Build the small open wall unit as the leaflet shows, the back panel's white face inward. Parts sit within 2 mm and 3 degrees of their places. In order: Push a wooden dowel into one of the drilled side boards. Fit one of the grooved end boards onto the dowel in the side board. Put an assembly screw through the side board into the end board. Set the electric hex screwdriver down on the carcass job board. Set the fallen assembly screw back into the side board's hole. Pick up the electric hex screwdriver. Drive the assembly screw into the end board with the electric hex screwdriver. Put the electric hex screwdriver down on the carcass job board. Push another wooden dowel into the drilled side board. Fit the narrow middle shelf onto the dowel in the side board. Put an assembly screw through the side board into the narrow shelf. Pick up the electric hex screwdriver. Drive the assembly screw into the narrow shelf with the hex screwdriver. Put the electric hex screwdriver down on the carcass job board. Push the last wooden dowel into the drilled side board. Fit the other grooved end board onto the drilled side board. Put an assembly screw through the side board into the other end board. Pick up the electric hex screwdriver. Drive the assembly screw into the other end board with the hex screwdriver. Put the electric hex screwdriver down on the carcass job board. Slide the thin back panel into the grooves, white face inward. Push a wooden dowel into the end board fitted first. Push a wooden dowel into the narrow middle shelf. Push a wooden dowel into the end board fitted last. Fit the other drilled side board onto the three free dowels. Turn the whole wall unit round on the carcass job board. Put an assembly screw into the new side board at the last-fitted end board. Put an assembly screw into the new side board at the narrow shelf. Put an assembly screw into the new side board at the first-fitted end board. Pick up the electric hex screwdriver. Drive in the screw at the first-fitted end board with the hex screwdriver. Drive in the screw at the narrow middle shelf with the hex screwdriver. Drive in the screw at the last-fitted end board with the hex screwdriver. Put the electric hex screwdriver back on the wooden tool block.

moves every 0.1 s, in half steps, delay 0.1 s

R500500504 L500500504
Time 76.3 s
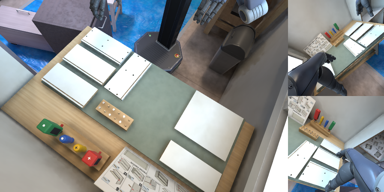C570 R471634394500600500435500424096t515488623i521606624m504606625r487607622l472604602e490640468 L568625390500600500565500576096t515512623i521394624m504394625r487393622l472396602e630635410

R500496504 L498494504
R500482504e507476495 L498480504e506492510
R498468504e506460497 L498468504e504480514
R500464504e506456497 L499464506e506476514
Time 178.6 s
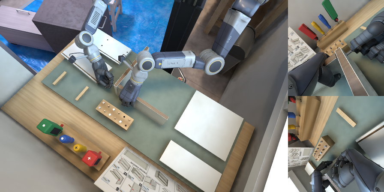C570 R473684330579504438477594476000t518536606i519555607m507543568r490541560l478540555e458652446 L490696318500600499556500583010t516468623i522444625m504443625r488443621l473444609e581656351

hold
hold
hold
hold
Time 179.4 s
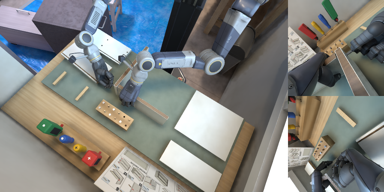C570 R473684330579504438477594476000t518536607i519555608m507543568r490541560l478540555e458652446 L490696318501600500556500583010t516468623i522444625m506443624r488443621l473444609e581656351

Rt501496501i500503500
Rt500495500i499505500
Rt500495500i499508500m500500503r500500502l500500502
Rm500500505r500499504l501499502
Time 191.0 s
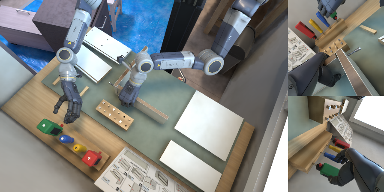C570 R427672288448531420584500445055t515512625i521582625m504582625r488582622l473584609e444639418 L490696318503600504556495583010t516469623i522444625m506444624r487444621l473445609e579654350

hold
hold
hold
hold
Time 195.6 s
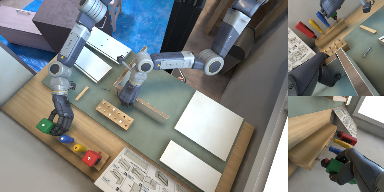C570 R418676276446531422582499443037t515520624i521571625m504572625r488572622l472571609e450638400 L489696318503600504556495583010t516469623i522444625m506444624r488444621l473445609e579654350

R501470503
R501460503 Li497525486m499517489l500501500
R499452502
R498448504
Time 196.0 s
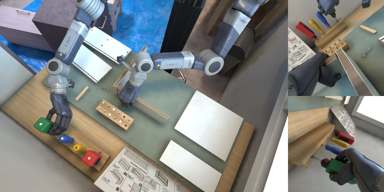C570 R418669276446531422582500443037t515520624i521571625m504572625r488572622l472571609e446634403 L489696318503600504556495583009t516469623i522444625m506444624r488444621l473445609e579654350

R503450506
R506450514
R516450529
R528450546498500499500t500529491i500484496r500496499l501498500
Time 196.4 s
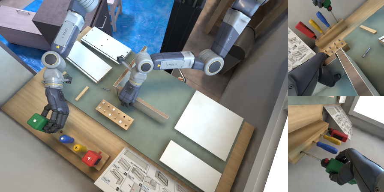C570 R420657278446531421582499443037t517521624i521572625m504572625r488571622l472570609e440627409 L489696318503600504556495583009t516469623i522444625m506444624r488444621l473445609e579654350

R536454564
R543462577t498529491r500496499
R547474583
R547484586 Lt500461481l501502499
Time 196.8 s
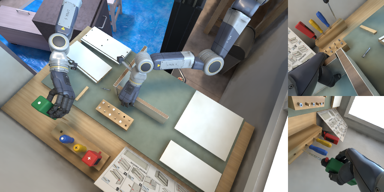C570 R429648292446530421582499443036t517521624i521572625m504572625r487571622l473570609e433618427 L489696318503600504556495583009t516469623i522444625m506444624r488444621l473445609e579654350

R544492584
R539498577t497529491
R527500560
R516500538
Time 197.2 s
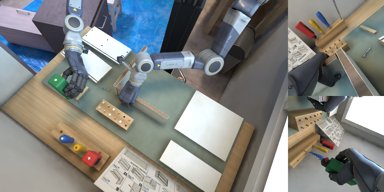C570 R438646308446530421582498443036t517521624i521572625m504572625r487571622l473570609e432613439 L489696318503600504556495583010t516469623i522444625m506444624r488445620l473446609e579654350

R506500519
hold
hold
Rt496529491r501496499
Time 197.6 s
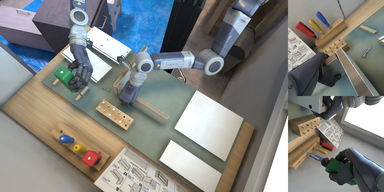C570 R440646313446530421582499443036t517521624i521572625m504572625r487571622l473570609e432612444 L489696318503600504556495583010t516469623i522444624m506444624r488445620l473446609e579654350

hold
hold
R496502503
R494502503
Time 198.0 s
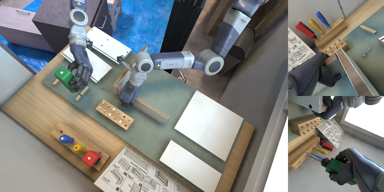C570 R440646313446530421582499443037t516521624i521572625m504572625r488571622l473570609e432612444 L489696318503600504556495583010t516469623i522444624m506444624r488445620l473446609e579654350

R495502504
hold
hold
R489498503497504496500
R475494505495510493500
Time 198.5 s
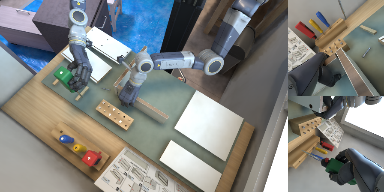C570 R439646313446530421582498443037t516521624i521572625m504572625r488571622l473570609e433613444 L489696318503600504556495583010t516469623i522444624m506444624r488445620l473446609e579654350

R458488507493516487500
R444482507491522484500
R440480507490526481500
R439480509490528481500t495529491m501492497r500496499l500499500
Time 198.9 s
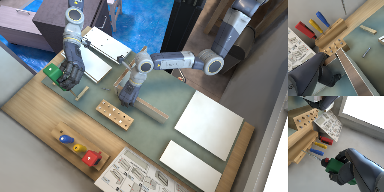C570 R431643314440532427574489434037t516521624i521572625m504572625r488571622l473570609e433615446 L489696318503600504556495583010t516469623i522444624m506444624r488445620l473446609e579654350

R439480509490530481500e489472483
R443482510491530479500e488468480 Lt500461480r500505498l500501500
R445486514491528479500e490470481
R444490516491528479500e490470481
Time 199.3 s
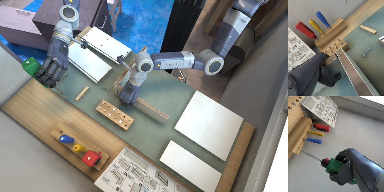C570 R416638316429538440552471420037t514520624i521571625m504572625r488572622l473571609e432611445 L489696318503600504556495583010t516469623i522444624m506444624r488445621l473445609e579654350

R445492519492530480500e491474484
R448494522492530480500e491472479
R451498524492530480500
R452502527495530479500t498529491i500485496m500492498
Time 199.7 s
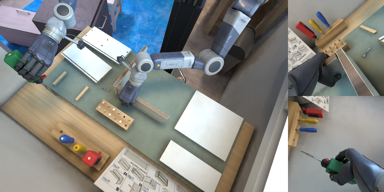C570 R404637320424547455527459413037t514520624i521571625m504572625r488572622l473571609e431607444 L489696318503600504556495583010t516469623i522444624m506444624r488444621l473445609e579654350

R453506529496528478500
R455508530496528478500
R460510533498530478500
R464512533498528478500
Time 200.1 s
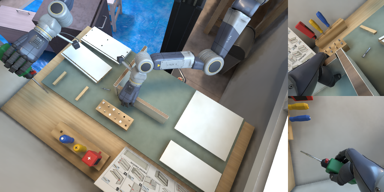C570 R395638325425557468503455411037t514520624i522571625m504571625r488572622l473571609e431604444 L489696318503600504556495583010t516469623i522444624m506444624r488444621l473445609e579654350

R469516533499528477500
R472520535501528476500e494472481
R479522536501526476500e495472484
R483524536502526474500
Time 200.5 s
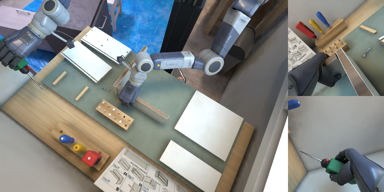C570 R388643334432572486472457414037t514520624i522571625m504571625r488572622l473571609e430599443 L489696318503600504556495583010t516469623i522444624m506444624r488444621l473445609e579654350

R488526536503524472500 Lm500516490r501506498l501502499
R495526536503522472500t499530492
R502526535506522471500
R508528531507520470500 Lm503513493
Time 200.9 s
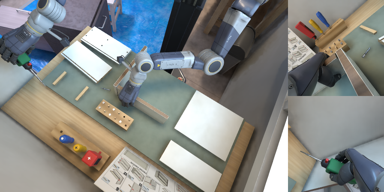C570 R386649342448585499449468420037t514520624i522571625m504571625r488571622l473571609e430596442 L489696318503600504556495583009t516469623i522444624m501445623r488445621l473446609e579654350

R514530530505518469500
R518530530506516467500
R524528526506514467500e497486485 Le509504500
R532524521506510467500
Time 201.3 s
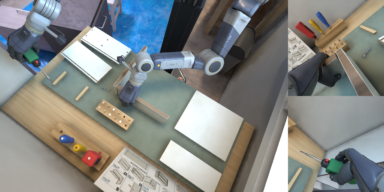C570 R390656348468594508434484426037t514520625i522571625m504571625r488572622l473571609e430595442 L489696318503600504556495583009t516469623i522444624m502445623r488445621l473446609e579654350

R539522521507508465500t500530491i499486497
R543520518506506463500
R546516515505502464500 Li498525486m503514492l500501500
R547512514503498463500
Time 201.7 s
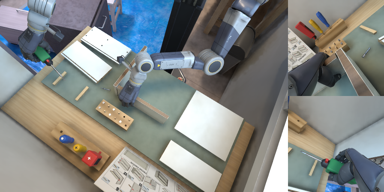C570 R401662353498599515428509431037t514520625i521571625m504571625r488572622l473571609e430596443 L489696318503600504556495583010t516469623i522444624m503445624r488445621l473446609e579654350

R551508511503496463500 Li498526486m501516491
R552504509501494464500e498506490 Lm497517489l500502500
R552500509498490465500e500508500
R549494510498490465500e500514500 Lm501515492l501502499e509504496
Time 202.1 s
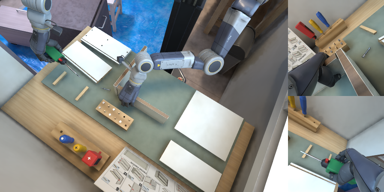C570 R414663355524595517436529428037t514520625i521571625m504572625r488572622l473571609e431599444 L489696318503600504556495583009t515469623i521445624m504445623r488445621l472446609e579655350

R545492513497490467500e501518498 Ll501500500
R539490512495488470500e502514501 Lm499516491
R530494511496490478500e501512498 Lt500460480i498525486m497517489l501501500
R519496508497494485500t501530491r501496499l500498500e499506493
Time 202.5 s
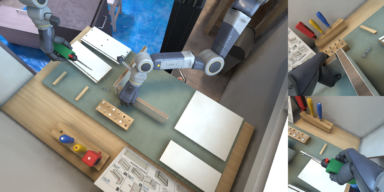C570 R425661357545588518451541423037t514520625i521571625m504572625r488572622l473571609e432603447 L489696318503600504556495583010t515469623i521445625m506445623r488445621l473445610e579654349

R507496504e497498492 Lm501514492l501502499
Re497496489
hold
Lm498516490
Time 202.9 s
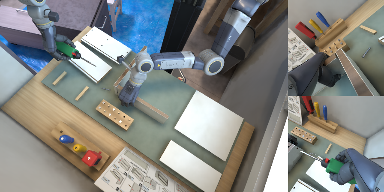C570 R427660358548586518455542421037t515520625i521571626m504572625r488572622l472571609e432604447 L490696318503600504556495583009t516469623i521445624m508445623r488445621l473446609e579654349

hold
hold
R504514500 L501508503m502512494
R510530494
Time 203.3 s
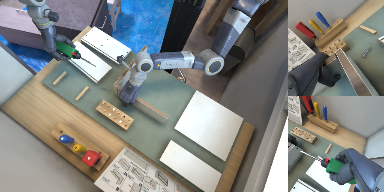C570 R427660357548586518454542421037t515520625i521571626m504572625r488572622l472571609e432605447 L489696318503600504556495582009t515469623i521445624m502445623r488445621l472446609e579654350

R517552489e498518478 L501512503
R525568484e498524474 L501514503
R528576481e500530470 L501516503
R527574483e501530469 L501520503
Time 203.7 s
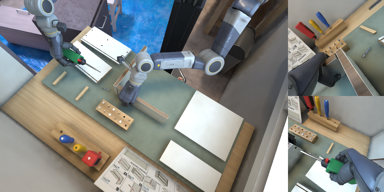C570 R431671355548586518455542421037t515520625i521571626m504572625r488572622l472571609e432609445 L489696318503600504556495583009t515469623i521445624m502445623r488445621l473446609e579654349

R518558487e501522473
R511538492 L501522503t506457476i498522488m502510496r500504498
R502518496t502529491i499485496r500497499
hold
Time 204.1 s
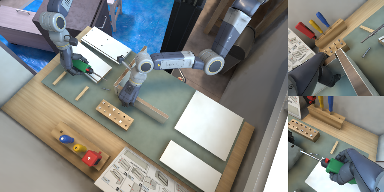C570 R436683352548586518455542421037t515520624i521571626m504572625r488572622l472571609e433615441 L489696318503600504556495583009t515469623i521445624m503445623r488445621l473446609e579654349

hold
hold
hold
hold
